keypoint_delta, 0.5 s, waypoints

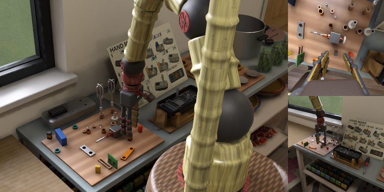R -8 961 1244, 0 100 0, 48 0 88, 52. Base. Camera 1038, 2 55 84, 100 -5 0

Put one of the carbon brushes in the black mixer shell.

R499525500510499517490499483 B500500500
